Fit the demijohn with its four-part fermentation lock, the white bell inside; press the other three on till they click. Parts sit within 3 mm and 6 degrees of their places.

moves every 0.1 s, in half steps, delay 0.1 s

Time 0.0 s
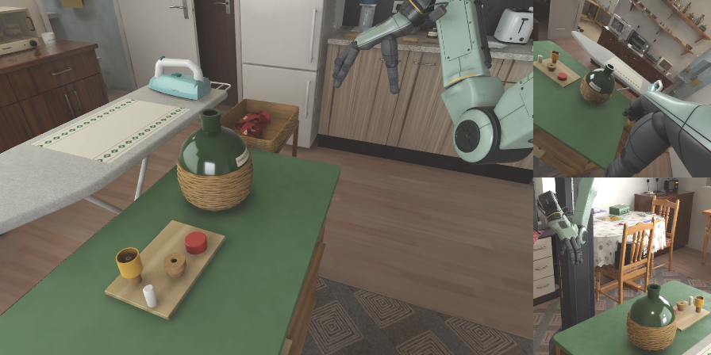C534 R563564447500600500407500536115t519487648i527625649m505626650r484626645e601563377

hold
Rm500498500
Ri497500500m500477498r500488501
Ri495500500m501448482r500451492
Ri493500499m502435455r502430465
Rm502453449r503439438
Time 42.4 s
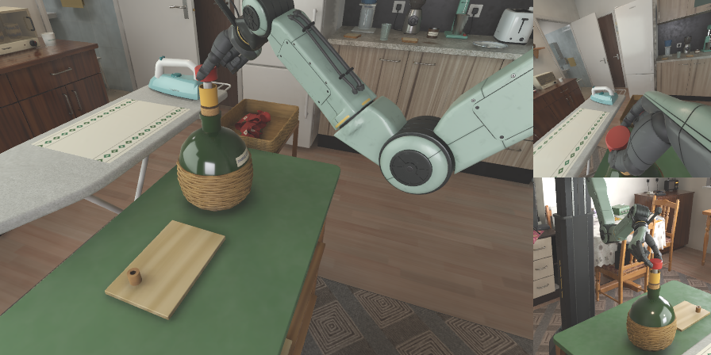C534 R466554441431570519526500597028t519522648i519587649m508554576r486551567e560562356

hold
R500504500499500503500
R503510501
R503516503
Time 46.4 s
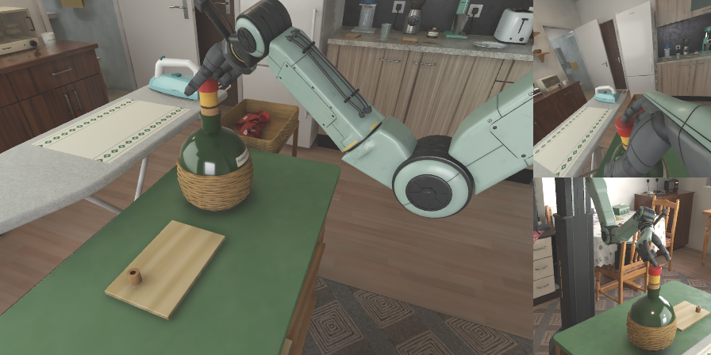C534 R464557428430568522526496596054t519506649i524607650m508553589r486549580e562566348

R495524504t501502500i494496500
R494506507t500506500i495493500
R495486510
R501482525t500505500i498495500
R510486541t501505500i500495500
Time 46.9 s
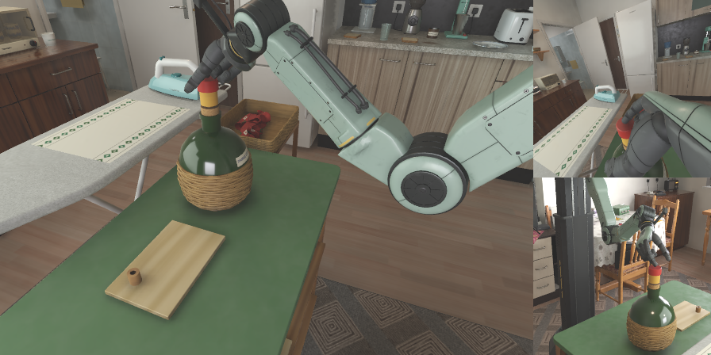C534 R463555430431569520526499597047t519511649i519602650m508553589r486549580e560564350

R515498548t500504500i500495500
R515510548t500504500i500495500
R507522534t500504500i500495500
R503532518t500504500i500495500
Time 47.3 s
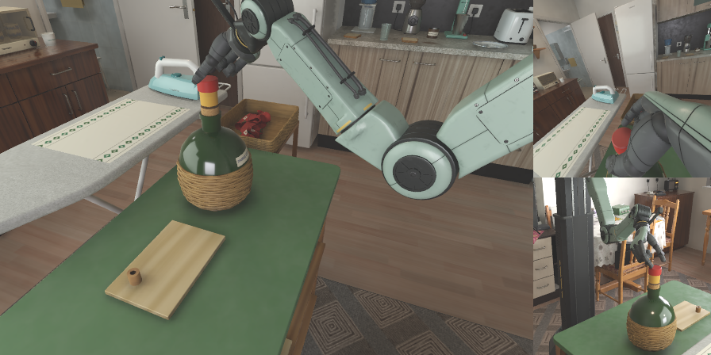C534 R466556440431570518526500597039t519516649i519596650m508553589r486549580e561562355

R502528506t500504500i500495500
R502516499t500504500i500495500
Rt500504500i500495500
R500504500t500504500i500495500
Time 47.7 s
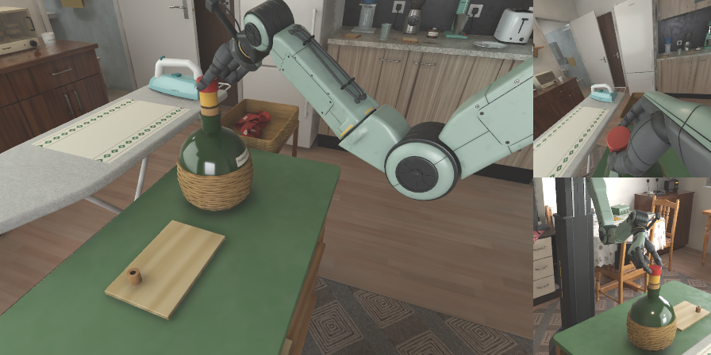C534 R466560441430569518526500597032t519520649i520591650m508553589r486549580e562564354

Rt500503500i500499500
Rt500501500i500498500
R499500498t500505499i500494499m500500498r500500498
R500498500t500508499i501490498m500500496r500500496
R500496500i501489498
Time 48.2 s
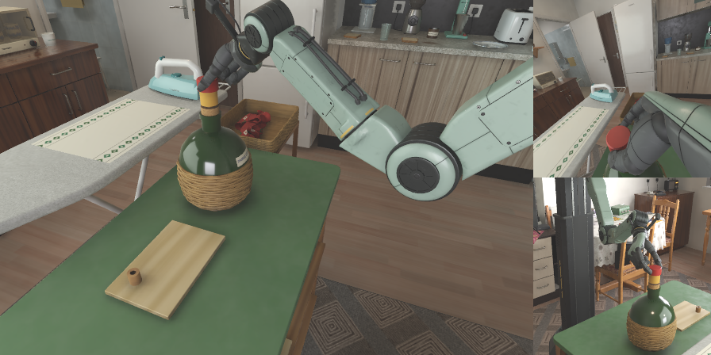C534 R466561441430569519526500597029t519523648i519589650m508553588r486549579e562564354

Rt501509499m500500496r500500496
Rm500500496r500500497
Rm500500496r500500497
R500496500m500500496r500501497
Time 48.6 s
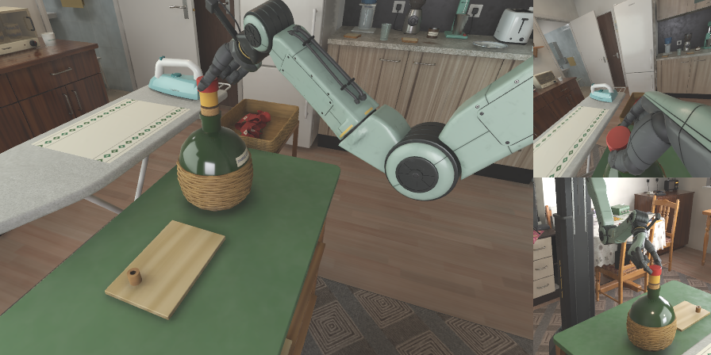C534 R466560441431570518526500597028t519523648i519588650m508553583r486549574e562563354

hold
Rt501507499i501492499m500500498r500500498
R502500499t500502500i500497500m500500501r500499501
R502502499501498502500t500499500i500501500m500500502
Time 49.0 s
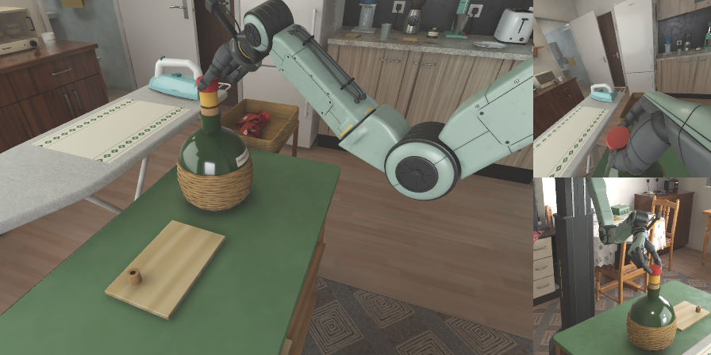C534 R466560441430569518526500597029t519523649i519589650m508553580r486549571e562563354

hold
Rt500499500i500501500
R500502500t500499500i500501500
Rt500497500i500503500
R502496499t500493500i500507500m500500502r500500502
R506488498500502500500t500491500i500509500m500500505r500500505
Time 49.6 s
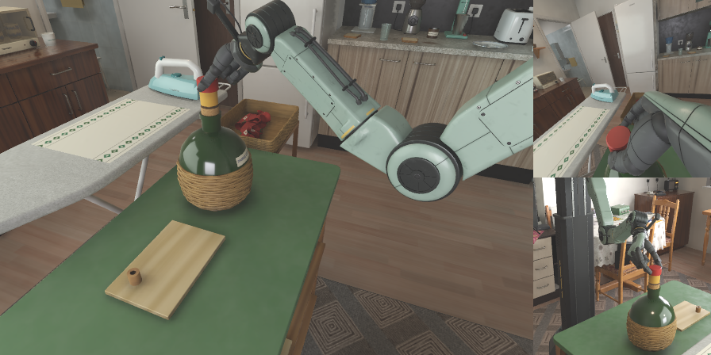C534 R466561441430569518525500597033t519520649i519592650m508553582r486549573e563564354

R513476495t500489500i500511500m500500506r500500505
R521462494t501491500i501510500m500500505r500500504
R535446490m500500503r500500503
R545432489i500503500
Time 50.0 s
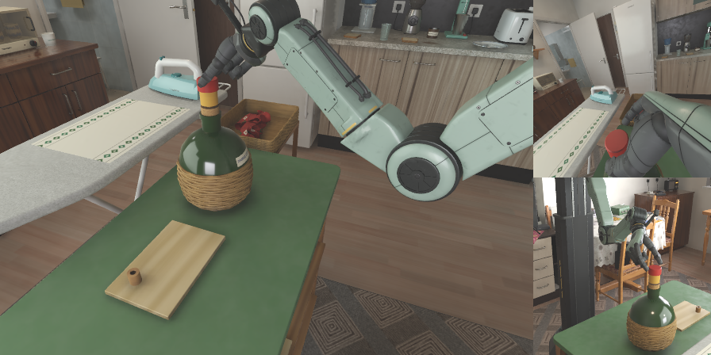C534 R470554440430569519526500597051t519508649i519605650m508553588r486548578e563564355

R552430486m500500501
R553436488
R545452489499500498500
R531466492
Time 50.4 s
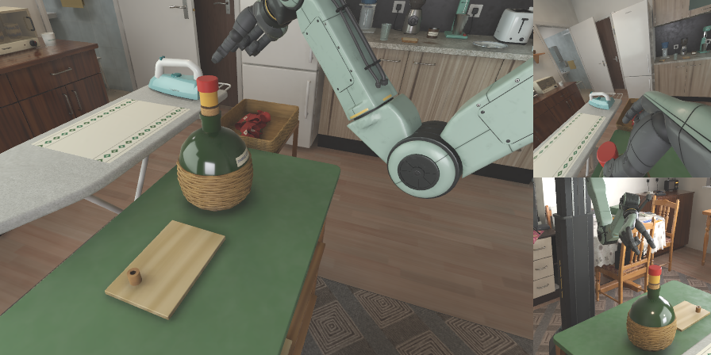C534 R481540437430569519526500596054t520506649i519606650m508553589r486548580e564563357

R516482496
hold
hold
hold
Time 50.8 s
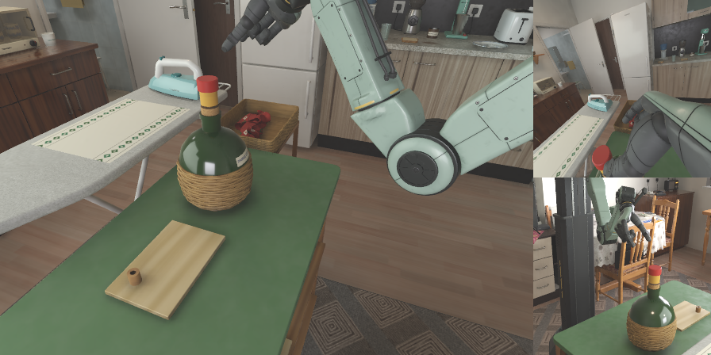C534 R484536436430569519526500596054t520506649i519606650m508553589r486548580e564563357

hold
hold
hold
hold
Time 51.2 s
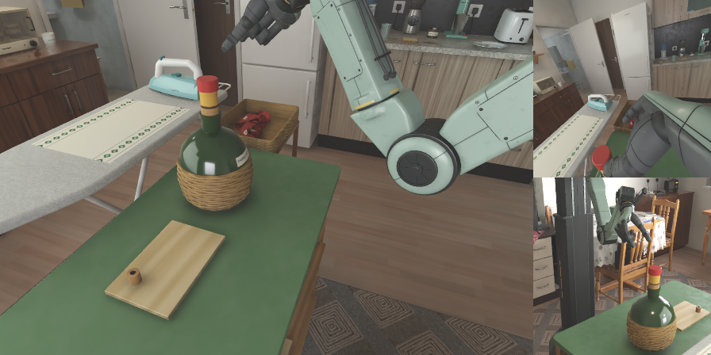C534 R484536436430569519526500597054t520506649i519606650m508553589r486548580e564563357

hold
hold
hold
hold
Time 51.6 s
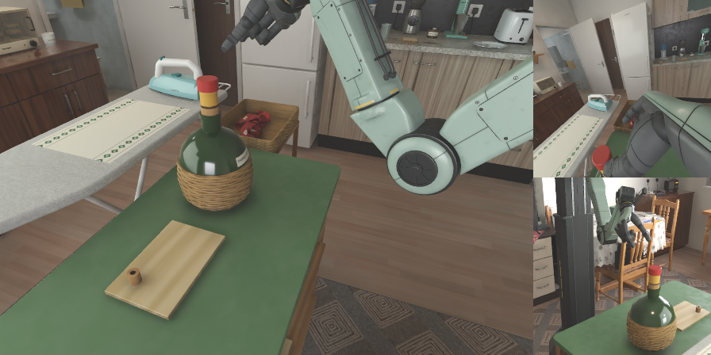C534 R484537436430569519526500597054t520506649i519606650m508553589r486548580e564563357

done
